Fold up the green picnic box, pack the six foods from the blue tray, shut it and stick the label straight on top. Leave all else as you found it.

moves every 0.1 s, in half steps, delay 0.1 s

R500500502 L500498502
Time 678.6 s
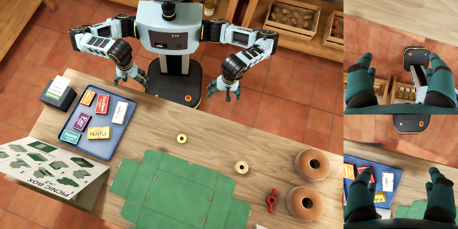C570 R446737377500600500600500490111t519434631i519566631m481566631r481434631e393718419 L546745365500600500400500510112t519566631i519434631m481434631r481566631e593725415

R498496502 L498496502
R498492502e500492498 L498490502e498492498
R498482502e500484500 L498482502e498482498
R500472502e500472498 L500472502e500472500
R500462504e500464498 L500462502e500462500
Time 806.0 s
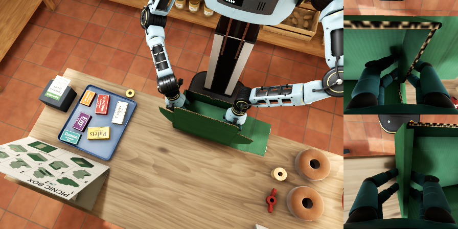C570 R499765355518598493592481467003t518490627i519509628m481510628r481490627e472706433 L556770334493598480594499466000t517505630i519492630m481493630r481506631e621671337

R506500498513500534500
R505500496514500537500
R503502497515500539500
R501502497515500539500
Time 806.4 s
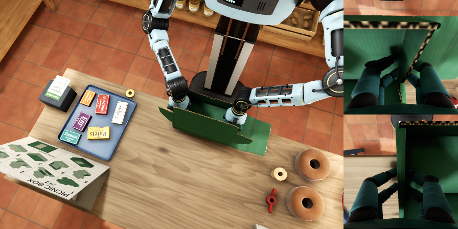C570 R499765355500600500594500467003t519489628i519509628m481509628r481490628e474706428 L556770334493598480594500466000t517505630i519492630m481493630r481506631e621671337

R501502497515500539500
R499502498513500536500m500475485r500531480
R497502499507498525500
Rt500519490i500476486m500476486r500532478
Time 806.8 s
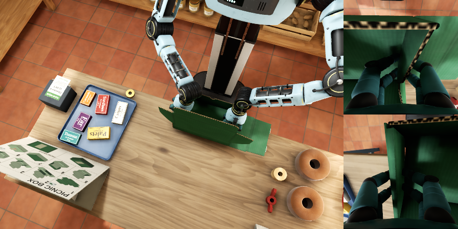C570 R499765354479598508592522467003t519489629i519508627m481508627r481489629e479706420 L556770334493598480594500467000t517505630i519492630m481493630r481506631e621671337

hold
hold
R500500500500500500500
hold
hold
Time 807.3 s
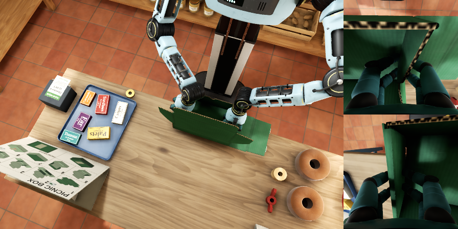C570 R499765354477597508591525468003t519489629i519508627m481508627r481489629e480706419 L556770334493598480594500467000t517505630i519492630m481493630r481506631e621671337

Rt500519489i500477487m500477487r500533477
R500500500500500500500
hold
hold
hold
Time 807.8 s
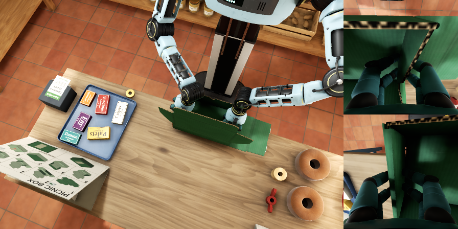C570 R499765354477597507592524468003t519489629i519508627m481508627r481489629e480706419 L556770334493598480594500467000t517505630i519492630m481493630r481506631e621671337

hold
Rt500511495i500487494m500487494r500520489
Rt500501499i500499499m500499499r500502499
R500492500499500496500t500499500i500501500m500501500r500499500
R498474501496500484500
R496456500493500475500
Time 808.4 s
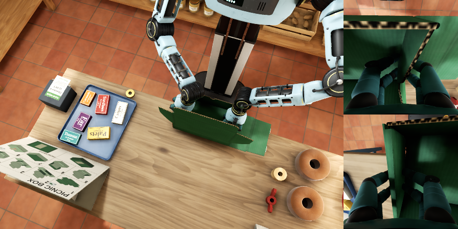C570 R499765354478597507592523468007t519487629i519510627m481510627r481487630e479706420 L556770334493598480594500466000t517505630i519492630m481493630r481506631e621671337

R496442501491500469500
R500438500489500472500t500502499i500498499m500498499r500502499
R502436499492500478500
R504446499494500483500i500497499m500497499
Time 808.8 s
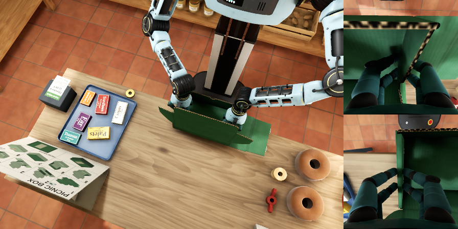C570 R499756354494600502594506467007t519487629i519511627m481510627r481487629e475706424 L556770334493598480594500467000t517505630i519492630m481493630r481506631e621671337

R503464497m500497499r500503499
Rt500498501i500502502m500502502r500499501
Rt500496502i500506503m500506503r500496502
Rt500496502i500507503m500507503
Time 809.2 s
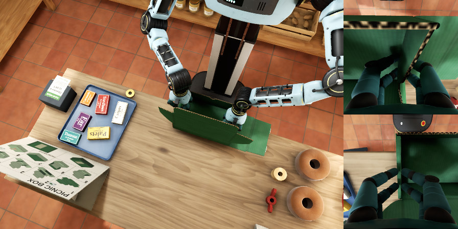C570 R499750354500600499594500467006t519487629i519509628m481509628r481488629e473705425 L556770334493598480594500466000t517505630i519492630m481493630r481506631e621671337

Rt500497502i500506503m500506503r500496502
Rt500502501i500500502m500499502r500503501
Rm500498501
Rt500505500i500496500m500496500r500505500
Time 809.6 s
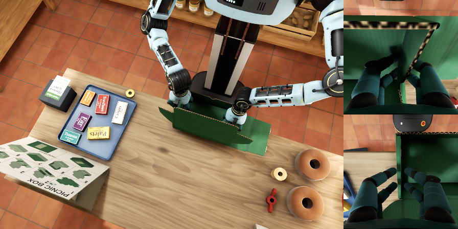C570 R499750354500600500594500467013t519485631i519515631m481514631r481486631e473705425 L556770334493598480594500466000t517505630i519492630m481493630r481506631e621671337

Rt500505500i500495500m500495500r500506500
Rt500505500i500495500r500505500
Rt500505500i500496500m500496500r500505500
Rt500505500i500495500m500495500r500505500
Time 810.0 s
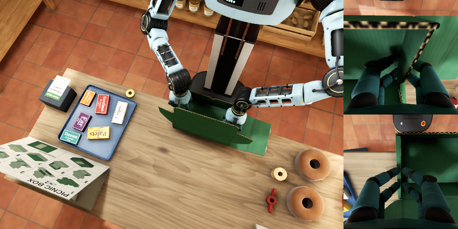C570 R499750354500600500594500467002t519491631i519509631m481509631r481492631e473705425 L556770334493598480594500466000t517505630i519492630m481493630r481506631e621671337

Rt500504500i500495500m500495500
Rt500505498i500492497m500492497r500509496
R500504500t500515492i500478488m500478488r500523487
R500510500t500523485i500467476m500467476r500535475
R500514500t500525483i500463471m500463471r500537470
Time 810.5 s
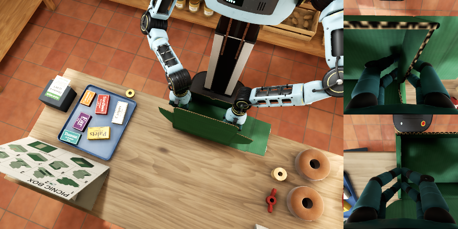C570 R499750354500600500594500467000t519495631i519506631m481506631r481495631e473705425 L556770334493598480594500466000t517505630i519492630m481493630r481506631e621671337

R500514500i500464472
R502514499m500464472r500536471
R502514499
R502520499
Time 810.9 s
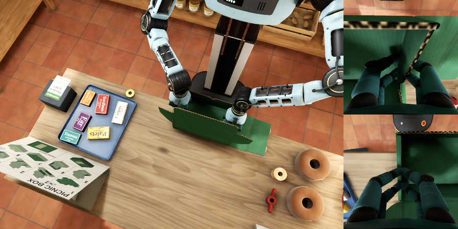C570 R499752354500600499594500467000t519496630i519506631m481506631r481496631e473705426 L556770334493598480594500467000t517505630i519492630m481493630r481506631e621671337

R500522500
R500524500t500523485
hold
hold
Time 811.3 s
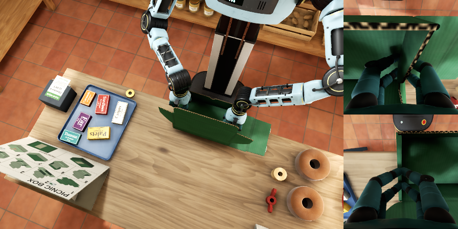C570 R499752354500600499594500467000t519497629i519506631m481506631r481497630e473705426 L556770334493598480594500467000t517505630i519492630m481493630r481506631e621671337

Rm500463471
hold
hold
L499502496
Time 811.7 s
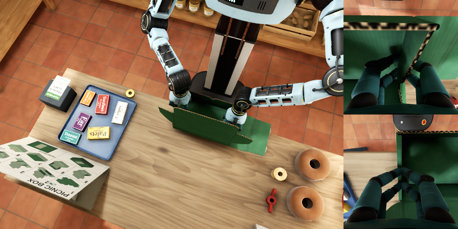C570 R499752354499600499594500467000t519497629i519506631m481506631r481497630e473705426 L556770334493598480594500467000t517505630i519492630m481493630r481506631e621671337

hold
hold
hold
hold
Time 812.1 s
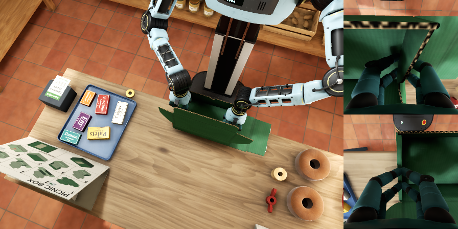C570 R499752354499600499594500467000t519497629i519506631m481506631r481497630e473705426 L556770334493598480594500467000t517505630i519491630m481493630r481506631e621671337

L499502498
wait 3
Lt501491496i500514494m500512494r500485493
Lt500498499i500502499m500502499r500497499
Lt500502500i500498500m500498500r500502500
Lt500504500i500496500m500497500r500504500
Lt500505500i500496500m500496500r500505500
Li500496500
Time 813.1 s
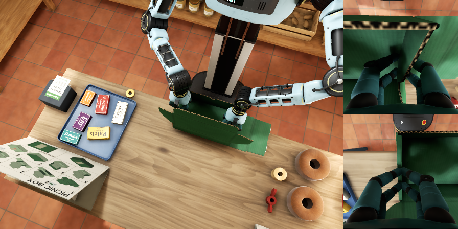C570 R499752354499600499594500467000t519497629i519506631m481506631r481497630e473705426 L556770334493598480594500467002t517507631i519489631m481491630r481509632e621671337

Li500496500m500499500
Lm500501500
Li500497500e508512505
L497502499t500501500i500499500e527538520
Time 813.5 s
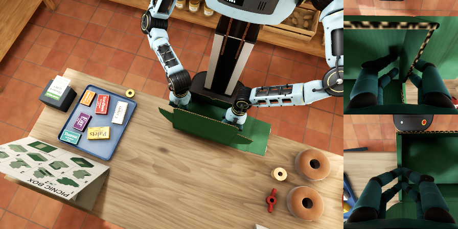C570 R499752354499600499594500467000t519497629i519506631m481506631r481497630e473705426 L556770334493598480594500467008t517510631i519486630m481488630r481513632e621671337

Li500501500e544566537
Li500504500e549582552
Le547586562
Le539584571
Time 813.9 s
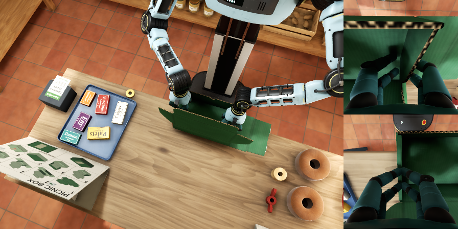C570 R499752354499600499594500467000t519497629i519506631m481506631r481497630e473705426 L556770334493598480594500466009t517511631i519486630m481489630r481513632e626679342

Lt500499500e531584576
L501502497e521582584
Le512578589
Le502574596
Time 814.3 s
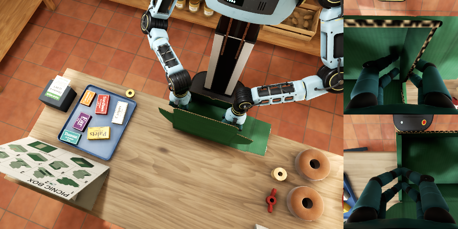C570 R499752354499600499594500467000t519497629i519506631m481506631r481497630e473705426 L556770334493598481594500466006t517511631i519488630m481489630r481513632e632693354

Le490572600
L499502498e480568606
Le467562611
L502500499e466548598
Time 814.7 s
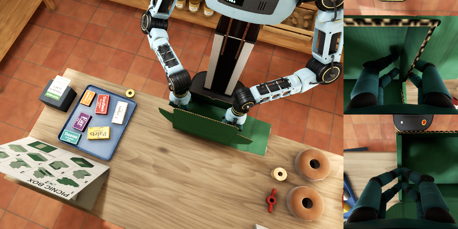C570 R499752354499600499594500467000t519497629i519506631m481506631r481497630e473705426 L556770334493598481594500466006t517510631i519488630m481489630r481513632e631705370

L505494502496500500500e479530570
L509486501499498498500
L512474493509498495500
L516462486521498492500e496490465
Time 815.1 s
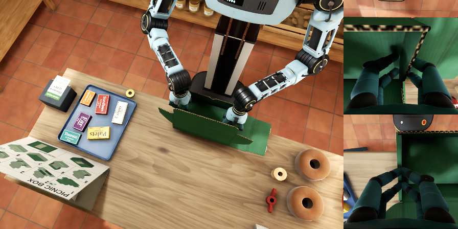C570 R499752354500600499594500467000t519497629i519506631m481506631r481497630e473705426 L557769334493598480594500467006t517510631i519488630m481489630r481513632e627711382

L518448480528500489500
L523434487530500493500t501502500r500501499
L525414497527502505500i500499500m500499500
L535408513524498523500t501502500m500498500
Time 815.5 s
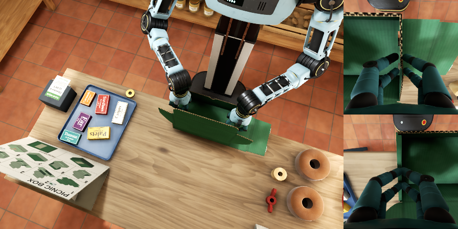C570 R499752354499600499594500467000t519497629i519506631m481506631r481497630e473705426 L561761333498600492594500467006t517511631i519488630m481489630r481513632e626709377

L554418529521494544500i500499501m500498501
L573440545519488561500e617488595
L589466554518482572500m500499501e630476635
L596484558518478577500t500501500r500499500e618462661
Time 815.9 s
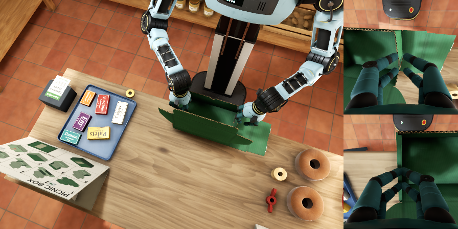C570 R499752354500600499594500467000t519497629i519506631m481506631r481497630e473705426 L568747337477597504593523471009t518513631i519487631m481487631r481514631e638708382

L598496557517476579500e592452671
L595506554514470578500e552452673
L589518550508460574500e509458672
L581536545501448566500e459472665
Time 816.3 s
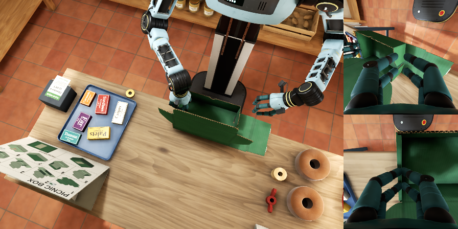C570 R499752354499600499594500467000t519497629i519506631m481506631r481497630e473705426 L583745347437577508576564486010t518513631i519487631m481487631r481513631e654702409

L567552541495438555500e424480652
L555566537492428546500
L544572537489424540500
L538570533490426536500
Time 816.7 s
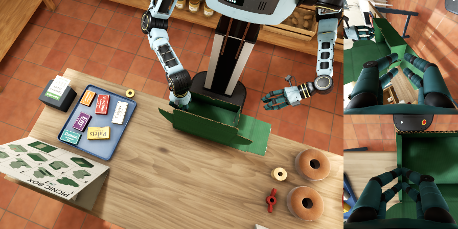C570 R499752354499600499594500467000t519497629i519506631m481506631r481497630e473705425 L594751354415550483550586505010t518514631i519487631m481487631r481513631e645698435

L530564529492434531500
L523550521496450523500
L511530511499470513500
L503514503500486504500
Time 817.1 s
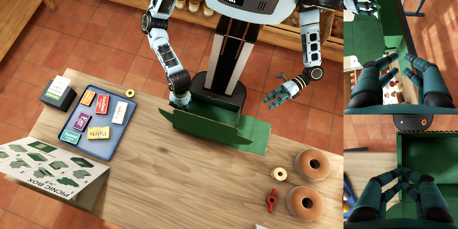C570 R499752354499600499594500467000t519497629i519506631m481506631r481497630e473705425 L600761359420532449528595516010t518514631i519487631m481487631r481513631e629697445

hold
hold
hold
hold
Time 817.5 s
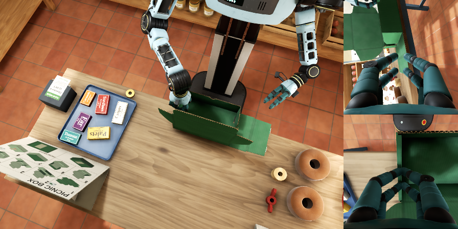C570 R499752354499600499594500467000t519497629i519506631m481506631r481497630e473705425 L601763359423530444525595517010t518514631i519487631m481487631r481513631e626697446

hold
L498502494
L497502493
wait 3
L488526490496494506500t500506500i500493500m500493500r500507500
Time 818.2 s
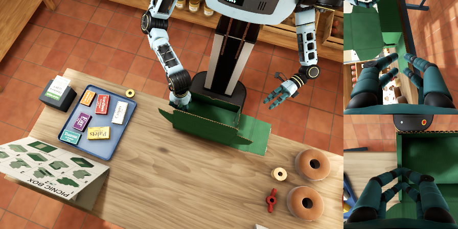C570 R499752354499600499594500467000t519497629i519506631m481506631r481497630e473705425 L601763359423530444525595517010t518514631i519487631m481487631r481513631e626697446

L477552483491488510500t500518500i500481500m500482500r500518500
L468578478489482515500t500519500i500480500m500480500r500520500
L463590475487480516500t500514500
L460596472485478516500
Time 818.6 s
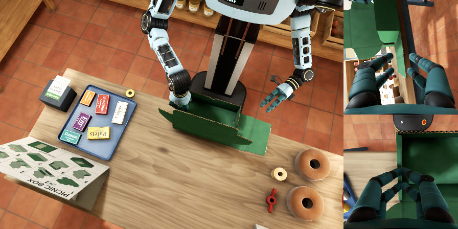C570 R499752354499600499594500467000t519497629i519506631m481506631r481497630e473705425 L598769357425524439520597514038t518528631i519474632m481474632r481526631e622702441

L457598471485478516500
L456588467489480515500
L454574464492484512500
L452550458496490506500
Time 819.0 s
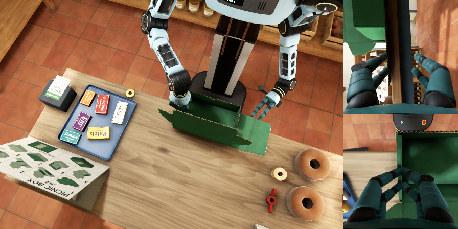C570 R499752354500600499594500467000t519497629i519506631m481506631r481497630e473705425 L592784352431509428508600505051t518534631i519466631m481466631r481534631e616711423

L456526457
L468496465504502499500
L481472477505506496500
L494454489507510495500
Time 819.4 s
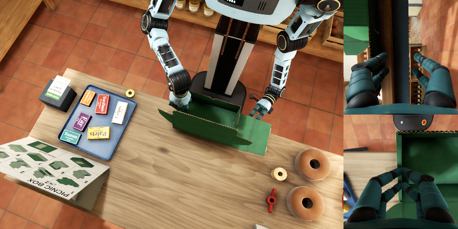C570 R499752354499600499594500467000t519497629i519506631m481506631r481497630e473705426 L585790345434505425504600503052t518534631i519466631m481466631r481534631e614714409

L500446496507512495500
L507440497509518490500
L512438498511524485500e537476571
L516436498516530479500i500498500
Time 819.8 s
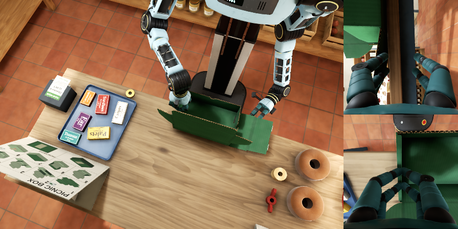C570 R499752354499600499594500467000t519497629i519506631m481506631r481497630e473705425 L585782344429511430509599507050t518534631i519468631m481467631r481534631e613712422

Rr500535473 L516440498518532478500m500499500
L512456498513524484500i500496500
Li500495500m500498500
Li500494500
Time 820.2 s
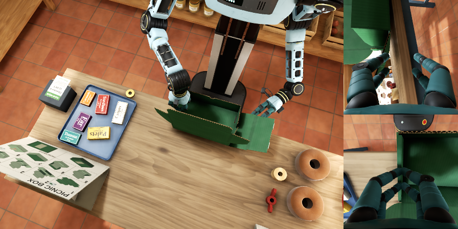C570 R498752354499600499594500466000t519497629i519506631m481506631r481497630e473705426 L587772345421526445522597514049t518534631i519469631m481467631r481534631e622707432

L499498496i500494500
Li500494500
Li500493500
L500508496m500500499
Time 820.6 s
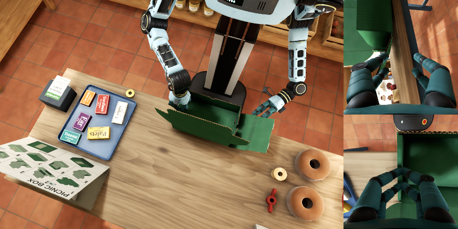C570 R499752354499600499594500466000t519497629i519506631m481506631r481497630e473705426 L587771345420527446523596514050t518534631i519468631m481466631r481534631e624707432

L502518495i500493501m500501500
L506530493m500501500
L508536493
L512540491
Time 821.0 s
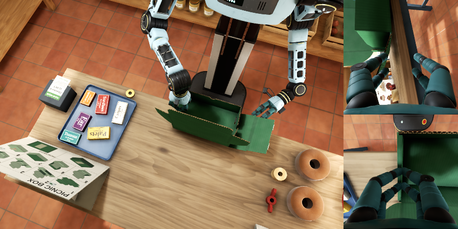C570 R499752354499600498594500466000t519497629i519506631m481506631r481497630e473705426 L588773345420527446523596514052t518534631i519466631m481466631r481534631e623708430

L517540487
Re489492498 L517534487m500499500
R500522500e465474487 L512522491502498499500i500498500
Re443458479 Li500499500
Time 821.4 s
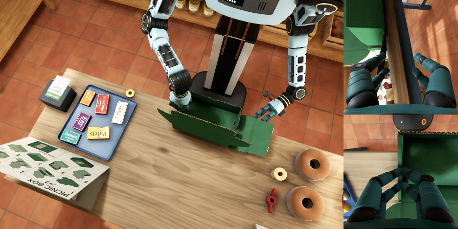C570 R500752354499600498594500466000t519497629i519506631m481506631r481497630e473705425 L591780344420526446523596513055t518534631i519462631m481467631r481534631e624710425

Re434446471 Li500500499
Re437440468 Li500502500
R496516501e444440470 L500504496498498501500i500503500
R498492501e459452477 L512510487493488509500i500503500m500498500
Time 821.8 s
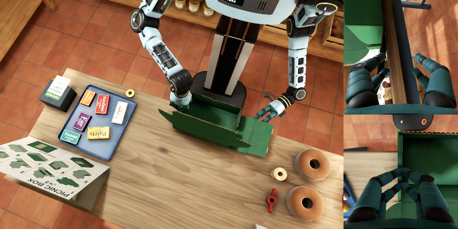C570 R500752354499600498594500467000t519497629i519506631m481506631r481497630e463697421 L591781343420527446523596514055t518534631i519462631m481466631r481534631e624710424

R507470497502500499500e475462477 L523516476487478516500
R539454485499500498500e500480466 L531516469481466524500
R575452472496502495500 L532512471477462525500i500501500m500499500
R609468461497502493500r500536471 L523508481484472519500m500501500
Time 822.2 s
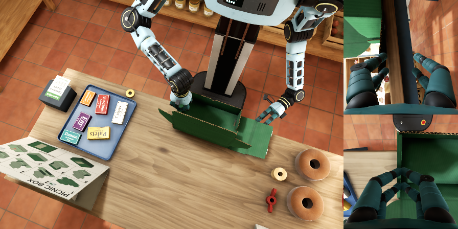C570 R501749353499600499594500466000t519497629i519506631m481506631r481497630e458690416 L594783340424517437514599510053t518534631i519465631m481465631r481534631e622712419

R627484452497502493500 L514504491491484510500m500501500
R634494448499500492500
R636498447496500491500
R638500446496500491500
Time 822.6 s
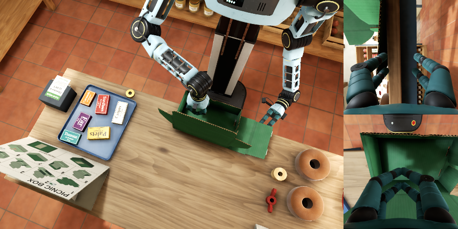C570 R520745345503600498594496466000t519497629i519506631m481506631r481497630e469692405 L598783337432506427505600504052t518534631i519465631m481466631r481534631e619714412

R639500448496502489500
R639500448496502489500
R635500450496502489500
R619500453
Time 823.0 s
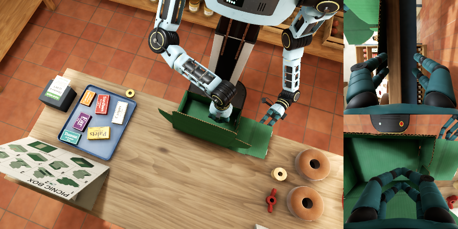C570 R543745336509600497593491465000t519497629i519506631m481506631r481497630e487693394 L598784337432506427505600504052t518534631i519465631m481466631r481534631e619714412

R597498462495500493500
R562498477
hold
L497498503
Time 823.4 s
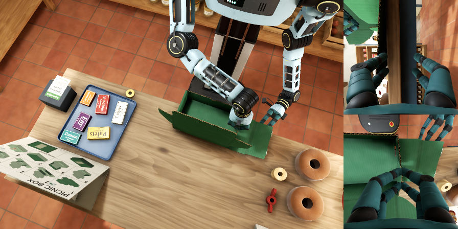C570 R561745329512599496593487465000t519497629i519506631m481506631r481497630e503689388 L598784337432506427505600504052t518534631i519465631m481466631r481534631e619714412

hold
hold
hold
hold
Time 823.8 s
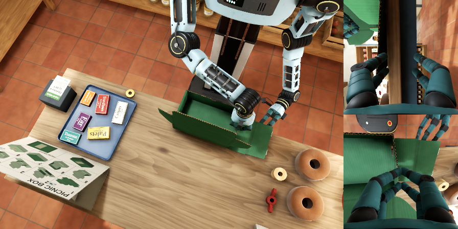C570 R562745329513599495593486465000t519497629i519506631m481506631r481497630e503689388 L597784337432506427505600504052t518534631i519466631m481466631r481534631e619714412

hold
L500498506
R497500503
hold
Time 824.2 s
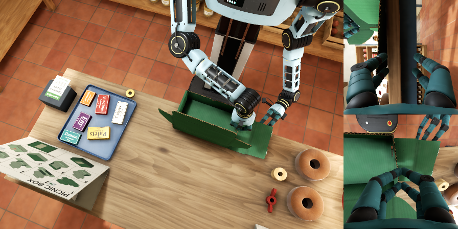C570 R562745329513599495593486465000t519497629i519506631m481506631r481497630e503689388 L598784337432506427505600504052t518534631i519465631m481466631r481534631e619714412

L500498504
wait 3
Rt500519488i500468476m500468476r500531476
Rt500504496i500486490m500486490r500513491
Rt500489501i500507499m500507499r500491499
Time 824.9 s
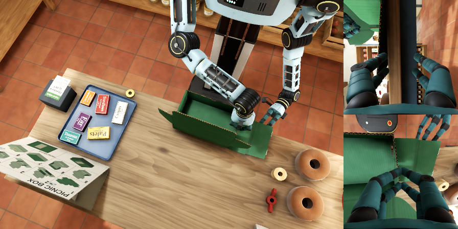C570 R562745329513599495593486465000t519497629i519506631m481506631r481496630e503689388 L598783338432506427505600504052t518534631i519465631m481466631r481534631e619714413

Rt500485502i500514501m500514501r500484501
Rt500487502m500513501
Rm500509501
hold
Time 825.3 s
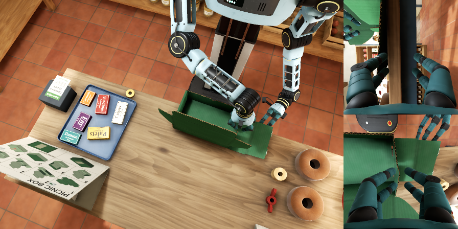C570 R562745329513599495593486465019t519482631i519517631m481517631r481483631e503689388 L598783338432506427505600504052t518534631i519465631m481466631r481534631e619714413

Ri500502500
R498514501501502504500
R499538496504504511500
R500562494505504513500
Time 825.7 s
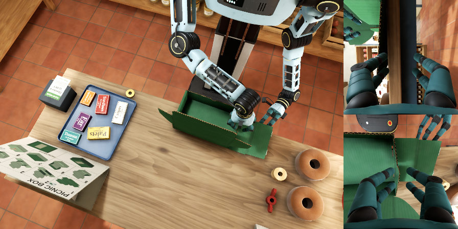C570 R562746329512599496593487464023t519480631i519520631m481519631r481481631e504689388 L598783338432506427505600504052t518534631i519465631m481466631r481534631e619714413

R500578496
R496582501e528496500
R489576506497500499500e511502502
R478560510497500497500
